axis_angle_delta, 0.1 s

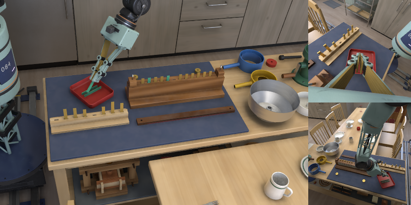R 552 5 113, -31 -54 -79, -87 50 0, 1. Base. Camera 1019 -1042 1081, -14 70 -69, 96 27 8

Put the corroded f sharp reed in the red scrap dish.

position: 0.0 0.0 -0.3; rotation: 0.79 -0.25 -0.56 0.2; gripper: 0.0
base: 0.0 0.0 0.0
